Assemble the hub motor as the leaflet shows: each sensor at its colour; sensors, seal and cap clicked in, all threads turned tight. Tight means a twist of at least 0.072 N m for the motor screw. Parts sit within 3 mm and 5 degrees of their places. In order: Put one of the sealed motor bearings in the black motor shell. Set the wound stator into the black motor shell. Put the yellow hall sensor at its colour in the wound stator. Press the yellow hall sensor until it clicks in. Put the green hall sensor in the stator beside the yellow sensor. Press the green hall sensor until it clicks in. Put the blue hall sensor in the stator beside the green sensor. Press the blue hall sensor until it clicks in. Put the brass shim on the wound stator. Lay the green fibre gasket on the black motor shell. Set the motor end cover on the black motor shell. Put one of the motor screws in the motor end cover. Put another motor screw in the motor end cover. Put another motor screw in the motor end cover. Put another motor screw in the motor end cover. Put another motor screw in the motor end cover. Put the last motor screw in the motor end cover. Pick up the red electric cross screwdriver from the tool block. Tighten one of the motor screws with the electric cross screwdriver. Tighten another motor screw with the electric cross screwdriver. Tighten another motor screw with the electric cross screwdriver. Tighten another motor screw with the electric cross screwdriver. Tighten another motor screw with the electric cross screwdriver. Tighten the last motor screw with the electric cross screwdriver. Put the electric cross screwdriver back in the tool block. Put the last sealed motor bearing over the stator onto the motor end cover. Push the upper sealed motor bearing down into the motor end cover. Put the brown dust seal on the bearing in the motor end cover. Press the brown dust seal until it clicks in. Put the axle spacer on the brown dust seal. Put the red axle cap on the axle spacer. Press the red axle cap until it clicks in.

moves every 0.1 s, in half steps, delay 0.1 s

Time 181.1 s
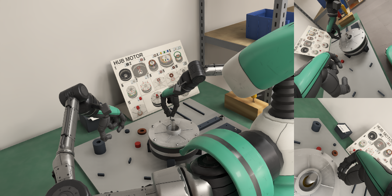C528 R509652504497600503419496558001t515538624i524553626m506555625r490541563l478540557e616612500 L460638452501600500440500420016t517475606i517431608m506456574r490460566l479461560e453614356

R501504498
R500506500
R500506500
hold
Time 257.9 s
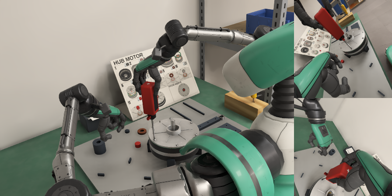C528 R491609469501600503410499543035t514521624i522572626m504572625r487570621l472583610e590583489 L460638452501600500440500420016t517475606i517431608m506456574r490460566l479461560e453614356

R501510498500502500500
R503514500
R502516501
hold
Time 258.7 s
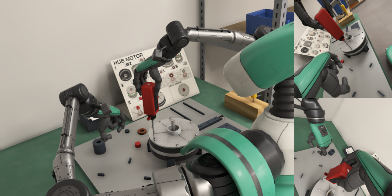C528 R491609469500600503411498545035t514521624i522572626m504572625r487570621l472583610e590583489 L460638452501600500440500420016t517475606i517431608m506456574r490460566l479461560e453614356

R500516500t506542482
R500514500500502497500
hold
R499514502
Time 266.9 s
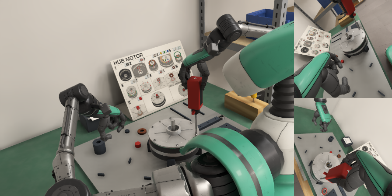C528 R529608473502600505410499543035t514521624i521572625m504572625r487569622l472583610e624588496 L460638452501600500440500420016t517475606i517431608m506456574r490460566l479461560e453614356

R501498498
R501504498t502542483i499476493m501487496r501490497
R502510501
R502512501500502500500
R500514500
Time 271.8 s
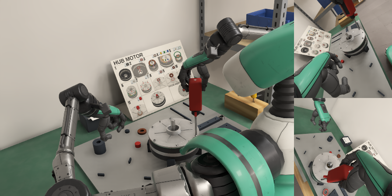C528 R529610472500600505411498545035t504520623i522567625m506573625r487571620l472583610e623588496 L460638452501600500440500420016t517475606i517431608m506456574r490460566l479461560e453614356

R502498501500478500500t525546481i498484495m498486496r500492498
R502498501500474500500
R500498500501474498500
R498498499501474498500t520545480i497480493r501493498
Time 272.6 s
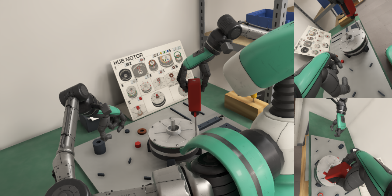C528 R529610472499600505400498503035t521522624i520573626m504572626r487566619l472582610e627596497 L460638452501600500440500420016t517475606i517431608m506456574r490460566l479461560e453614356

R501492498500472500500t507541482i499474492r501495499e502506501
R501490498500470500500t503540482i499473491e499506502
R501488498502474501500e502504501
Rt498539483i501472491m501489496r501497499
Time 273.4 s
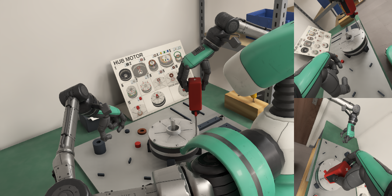C528 R529609472497600505402498480033t526524624i520574626m504570625r487563620l472583610e627597498 L460638452501600500440500420016t517475606i517431608m506456574r490460566l479461560e453614355

hold
R499486502t492539484r501496499
R496472505
R484468523500510500500t493540483
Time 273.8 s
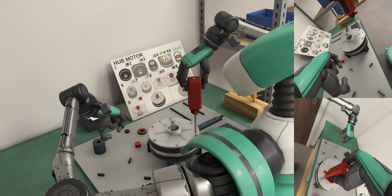C528 R528605473497600505402498480035t522522624i520573626m504571626r487564620l472583610e626596498 L460638452501600500440500420016t517475606i517431608m506456574r490460566l479461560e453614356

R469470544500526500500
R455476564501542498500
R448482576501556498500t495541483i500474492r502493497
R444490581503562500500e457470493
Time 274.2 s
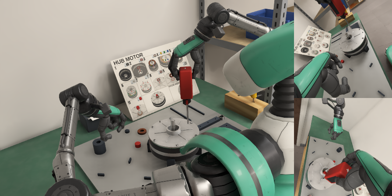C528 R520601485500600505400499508035t519522624i520573626m504572626r487566621l472583610e619591497 L460638452501600500440500420016t517475606i517431608m506456574r490460566l479461560e453614356

R444498581503560500500e454468490
R450506570503546500500t497541482i499475492r501493498
R460510558503530500500
R474514538502516501500
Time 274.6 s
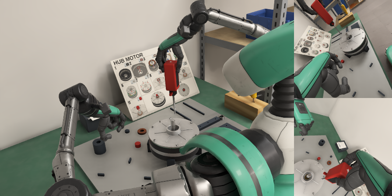C528 R510603500503600506409500541035t515521624i520572626m504572626r487568621l472583610e609587496 L460638452501600500440500420016t517475606i517431608m506456574r490460566l479461560e453614356

R488514521502506501500
R496510507i500477493
R500506500
hold
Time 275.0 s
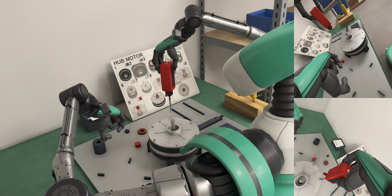C528 R508605503502600506410499543036t514521624i521571626m504572626r486568621l472583610e608588496 L460638452501600500440500420016t517475606i517431608m506456574r490460566l479461560e453614356

R501500498
hold
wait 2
R497500500
R494504501
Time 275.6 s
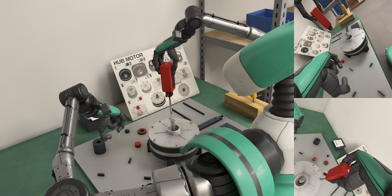C528 R507606503502600506410499543036t513521624i521571626m504572626r486568621l472583610e608589496 L460638452501600500440500420016t517475606i517431608m506456574r490460566l479461560e453614356

R494506501t502542483
R497506500
R498506499
R501504498
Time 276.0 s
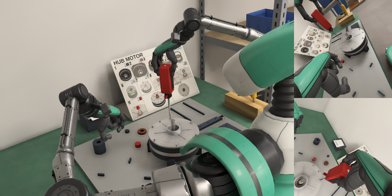C528 R506608503502600506410499543036t513521624i521571626m504572626r486568621l472583610e608590496 L460638452501600500440500420016t517475606i517431608m506456574r490460566l479461560e453614356

R501502498
Rt503542483m500487495
hold
hold
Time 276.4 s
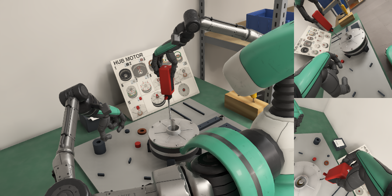C528 R507609503502600506410499543036t514521624i521571626m504572626r486568621l472583610e608590496 L460638452501600500440500420016t517475606i517431608m506456574r490460566l479461560e453614356

R500500500
R500504500500502500500
R503508500
R503510500
R502512501
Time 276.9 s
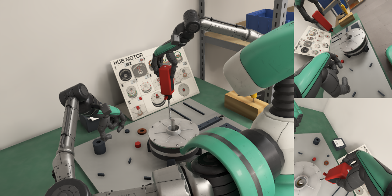C528 R507609503502600506410499544036t514521624i521571626m504572625r486568621l472583610e608590496 L460638452501600500440500420016t517475606i517431608m506456574r490460566l479461560e453614355

R502514501
Rt504542483r502492497
R502514501498502499500
hold
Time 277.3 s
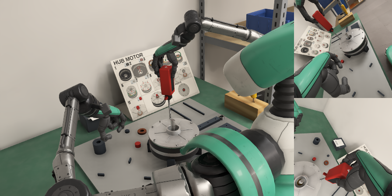C528 R507609503502600506410499544036t514521624i521571626m504572625r487568620l472583610e608590496 L460638452501600500440500420016t517475606i517431608m506456574r490460566l479461560e453614356

hold
R502514501
Rr502493498
R503516500501502498500
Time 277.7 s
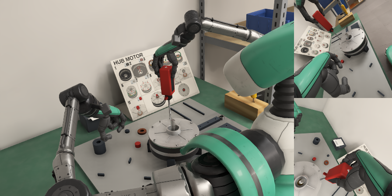C528 R507609503502600506411499545036t515521624i521571626m504572625r487568620l472583610e608590496 L460638452501600500440500420016t517475606i517431608m506456574r490460566l479461560e453614356

hold
hold
R502514501498502499500
hold
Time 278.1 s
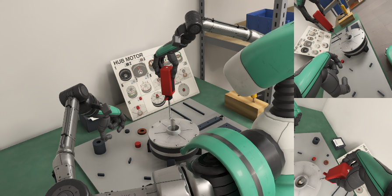C528 R507609503502600507411498546036t515521624i522571626m504572625r487568620l472583610e609590497 L460638452501600500440501420016t517475606i517431608m506456574r490460566l479461560e453614356

R502516501
hold
hold
hold
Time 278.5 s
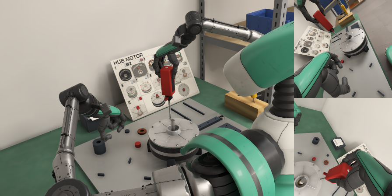C528 R508610503501600507411498546036t515521624i522571626m504572625r487568620l472583610e609591497 L460637452501600500440501420016t517475606i517431608m506456574r490460566l479461560e453614356

R500514503500502497500
R500516503
hold
hold
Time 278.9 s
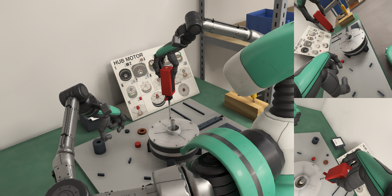C528 R508610503501600507412498547035t515521624i522571626m504572625r487568620l472583610e609590497 L460638452501600500440501420016t517475606i517431608m506456574r490460566l479461560e453614356

R502516501498502499500t504543482r501493498
hold
hold
hold
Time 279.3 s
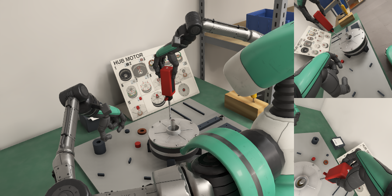C528 R508610503501600507412498548035t515521624i522571626m504572625r487568620l472583610e609591497 L460637452501600500440501420016t517475606i517431608m506456574r490460566l479461560e453614356

hold
R500516503
R500516503500502497500
R502516501
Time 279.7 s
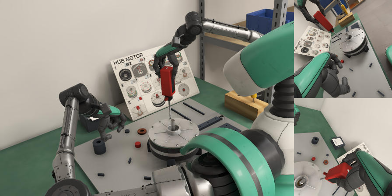C528 R508610503501600507412498548035t515521624i522571626m504572625r487568620l472583610e609591497 L460637452501600500440501420016t517475606i517431608m506456574r490460566l479461560e453614356

hold
hold
R500516503
R500516503497502497500
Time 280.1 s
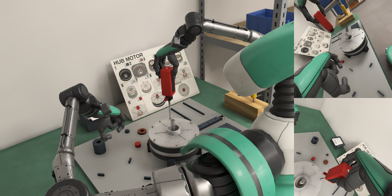C528 R508610503501600507412498548035t514521624i522571626m504572625r487568620l472583610e609591497 L460637452501600500440501420016t517475606i517431608m506456574r490460566l479461560e453614356

hold
hold
R499498502500500500500t509543483i498478493r502493498
R500498503
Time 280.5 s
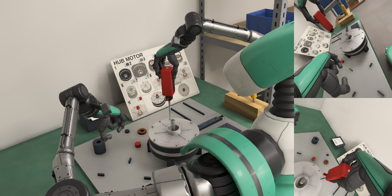C528 R508610503501600506412498548035t508521624i522569625m505573625r487570620l472583610e609591497 L460638452501600500440501420016t517475606i517431608m506456574r490460566l479461560e453614355

Rt514544482i498481494
Rt518545482i498483495r501492498
Rt521545482
Rt523545481
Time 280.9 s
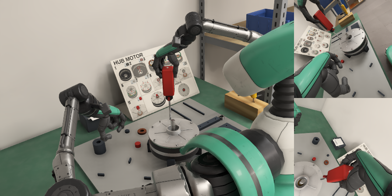C528 R508610503501600506411498546035t503520623i522567625m506573625r488571620l472583610e609591497 L460637452501600500440500420016t517475606i517431608m506456574r490460566l479461560e453614356

R500498503501494498500t524545481
R502498501501482498500t525546481m498485496
R503498500500476500500
R501498498498474499500t523546480i498482494
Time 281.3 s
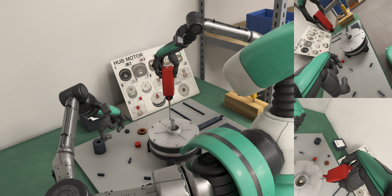C528 R508610503500600507407498537036t507520624i522569625m505573625r487570620l472583610e611593497 L460638452501600500440500420016t517475606i517431608m506456574r490460566l479461560e453614356

R500498497500472497500
R501498496501472498500t519545480i498479493
R501498496502472501500
R501498498500472500500t513543480i498476492r501495499
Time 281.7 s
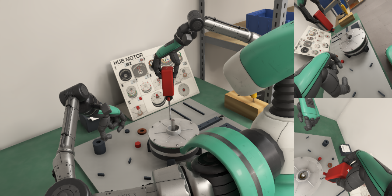C528 R508610503499600506401498514036t517521624i521572626m504573625r487567620l472583610e611596498 L460638452501600500440500420016t517475606i517431608m506456574r490460566l479461560e453614356

R501498498500472500500
R501498498500472500500t507542482r501496499
R503496497500472500500e496500499
R503494497500470500500t502540483i500473492r501497499
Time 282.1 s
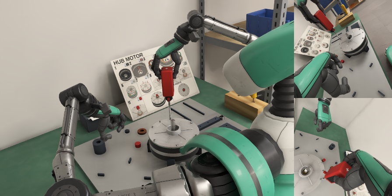C528 R508610503498600506400498491034t525523624i519573625m503571625r488564619l472583610e609597498 L460638452501600500440500420016t517475606i517431608m506456574r490460566l479461560e453613355

R504490498502470501500t499539483
R504488498500472500500t496538483r501498500
R503490500500480500500t494538484i502471491
R501496498t492538484
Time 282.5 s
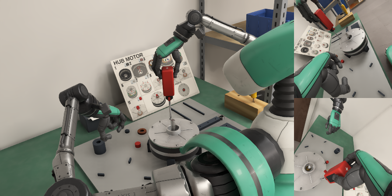C528 R509609503496600505405498468033t528524623i519574626m503570625r488561619l472583610e606598498 L460638452501600500440500420016t517475606i517431608m506456574r490460566l479461560e453613355

hold
Rt491539484r501498500
hold
R507488504t492540483m501488495r501496499
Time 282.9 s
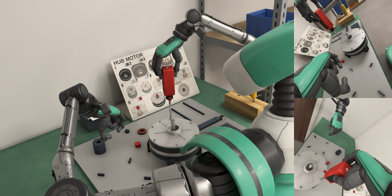C528 R509609503496600505405498468034t524523624i520574626m503571625r488563620l472583610e606598498 L460638452501600500440500420016t517475606i517431608m506456574r490460566l479461560e453613355

R515476510
R537474525500508500500
R561482542500518500500t495541482i499473491
R585490557500532500500
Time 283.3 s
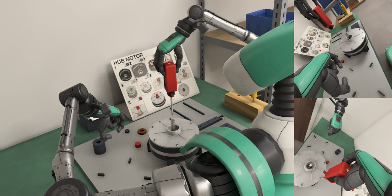C528 R514605507497600506404498472035t519522624i521573626m504572625r487565621l472583610e612597498 L460638452501600500440501420016t517475606i517431608m506456574r490460566l479461560e453613355

R599494566500544500500e597502499
R603498569500554500500t497541482i500475492m501486495e599502493
R602500571500562500500e594504486
R601500570500564500500e585504482
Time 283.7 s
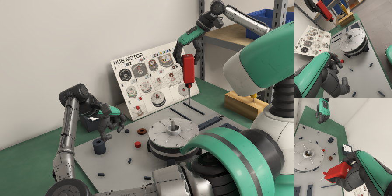C528 R535605521498600506400498506035t516522624i521572625m504572625r487566621l472583610e632598497 L460638452501600500440500420016t517475606i517431608m506456574r490460566l479461560e453614356

R602504568500566500500e577504478
R602506568501566498500e569504476
R601506570501566498500e557504477
R601508570500562500500e549504478
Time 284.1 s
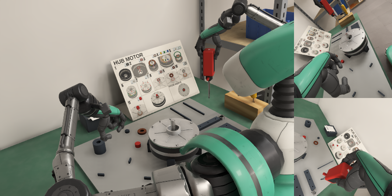C528 R557606536501600507415497553036t513521624i522571625m505573626r487567621l472583610e647599492 L460637452501600500440501420016t517475606i517431608m506456574r490460566l479461560e453614356

R601510570500558500500
R598512567501548498500
R593516563501536498500
R578518553501522498500
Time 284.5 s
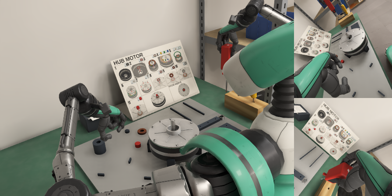C528 R578609551503600506442497581036t513521624i522571625m505573626r487567621l472583610e656601488 L460638452501600500440500420016t517475606i517431608m506456574r490460566l479461560e453614356

R561518542
R537520525t503542483i498477493r502491497
R515518510
R503512500
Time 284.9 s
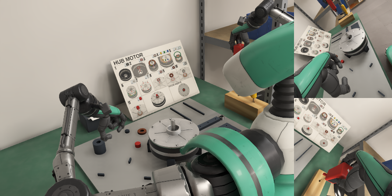C528 R590614559504600506447497585036t513521624i521571625m505573626r487567621l472583610e659603486 L460638452501600500440500420016t517475606i517431608m506456574r490460566l479461560e453614356

R500506497
R498502499
R500500500
hold
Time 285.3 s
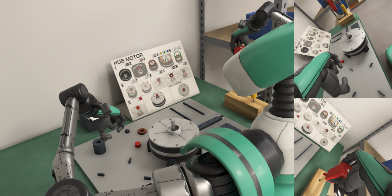C528 R589616559504600506447497585036t514521624i521571625m505573625r487566621l472583610e660604486 L460638452501600500440500420016t517475606i517431608m506456574r490460566l479461560e453614356

Rt504542483r502492497
hold
hold
hold
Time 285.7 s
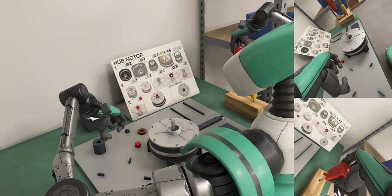C528 R590616559504600506447497585036t515521624i521571625m505572625r487566621l472583610e660604485 L460638452501600500440500420016t517475606i517431608m506456574r490460566l479461560e453614356

R501502498497500503500
R503506500496500505500
R503508500
R501506498
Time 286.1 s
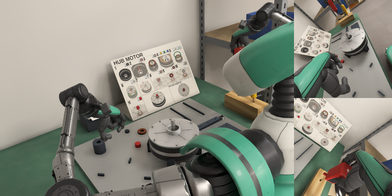C528 R590617559502600504447497585036t515521624i521571625m505572625r487566620l472583610e660604485 L460638452501600500440500420016t517475606i517431608m506456574r490460566l479461560e453614356

R501506498
R500508500
R500510500
R501514498
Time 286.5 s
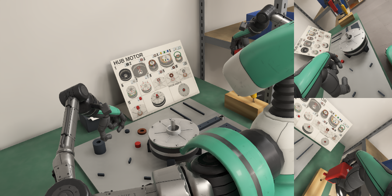C528 R590620560502600504447497585036t515521624i521571625m505572625r487566620l472583610e661605485 L460638452501600500440500420016t517475606i517431608m506456574r490460566l479461560e453614356

R501524498
R501536498
R498544499
R498546499
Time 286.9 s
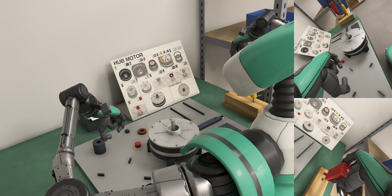C528 R590628560502600504447497585036t515521624i521571626m505572625r487566620l472583610e663606483 L460638452501600500440500420016t517475606i517431608m506456574r490460566l479461560e453614356

R501542498
R501532498
R501516498500500500500
hold
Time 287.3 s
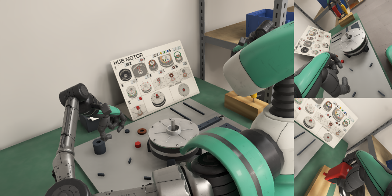C528 R590635559502600504447497585036t515521624i521571626m505572625r487566620l472583610e664608482 L460638452501600500440500420016t517475606i517431608m506456574r490460566l479461560e453614356

hold
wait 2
Rt501523494i499488497m500493498r501497499
Rt501500500i500499500m500499500r500499500
R498494499t500499500i500501500m500501500r500501500l500501500
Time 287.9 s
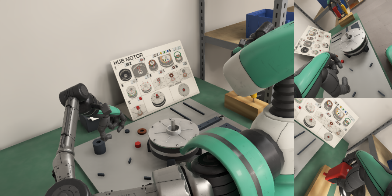C528 R590635559502600504447497585037t516520624i521572626m505572625r487567621l472583610e664608482 L460638452501600500440500420016t517475606i517431608m506456574r490460566l479461560e453614356

Rt499499500i500502500m500502500r500502500l500502500
R500494500t499500500i500502500m500503500r500503500l500503500
R501492498t499499500i500503500m500503500r500503500l501501500
R501482498t500493500i500507500m500508500r500510500l501505499
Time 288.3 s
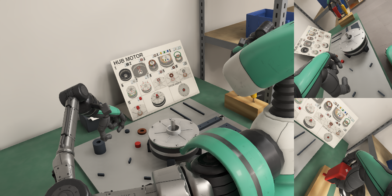C528 R590634559502600504447497585042t515518625i521574626m505576626r487569621l472585610e664607482 L460638452501600500440500420016t517475606i517431608m506456574r490460566l479461560e453614356

R500470500t500490500i500511500m500511500r500514501l501509497
R500458500t500492500i500508500m499508500r500513501l500508498e491488508
R500452500t500497500m499502500l500503499e492484506
R498460499
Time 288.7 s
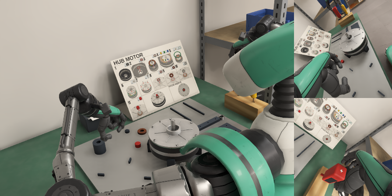C528 R590626559502600504447497585061t515509625i521584626m504585626r487584622l472594607e663605483 L460638452501600500440500420016t517475606i517431608m506456574r490460566l479461560e453614356

R501474498
R500486500l500498501
R500494500l500497501
hold
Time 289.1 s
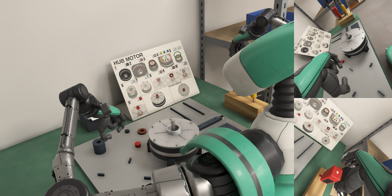C528 R590622559502600504447497585060t515509625i521584626m504584626r487585622l473590609e662604484 L460638452501600500440500420016t517475606i517431608m506456574r490460566l479461560e453614356

Rl500497501
Rl500497500
Rt500498500i500503500m500502500r501499500
Rt500491500i501510500m501507500r501484495l500495501
Rt500484500i502517500m501515501r502462477l503472496
Rt500482499i502516499m502518500r502460458l507452474
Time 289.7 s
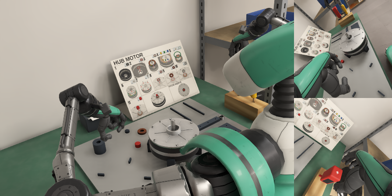C528 R590622559502600504447497585078t515500625i522595626m505592626r489565615l473578610e662604484 L460638452501600500440500420016t517475606i517431608m506456574r490460566l479461560e453614356

Rt500487498i501510498m502515499r500474455l505460454
Ri501504499r500492469l502483458
Rr501499489
Rr501500498l500502494
